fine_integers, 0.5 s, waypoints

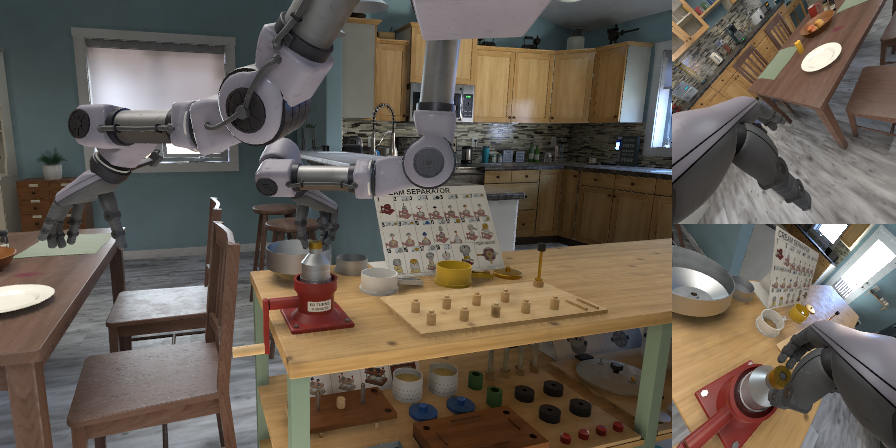R 310 -345 994, 0 0 -100, -58 -81 0, 40, tips 15 19 124, 23 74 125, 5 73 125, -11 40 64, -27 37 58. L 641 -27 1046, 0 0 -100, -100 0 0, 96, tips 15 12 123, 26 -105 124, 5 -106 125, -16 -106 122, -40 -102 103. Base. Camera 24 682 1241, 22 -96 -19, -97 -23 0
30950,-34487,99381,29863,-9624,-30,3951,1474,1925,12415,2293,7416,12550,500,7335,12482,-1136,4030,6432,-2703,3743,5836,64128,-2705,104611,-22219,22208,-2,9600,1503,1197,12309,2592,-10542,12444,500,-10618,12530,-1612,-10633,12168,-3972,-10202,10319,0,0,0

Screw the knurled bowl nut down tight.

30984,-34393,99302,30977,5231,-39,3868,1472,2007,12416,2295,7326,12520,500,7322,12529,-1141,4006,6567,-2755,3739,5876,64117,-2709,104604,-22221,22207,-2,9600,1500,1196,12309,2592,-10542,12444,500,-10618,12530,-1612,-10633,12168,-3972,-10201,10319,0,-4,-2
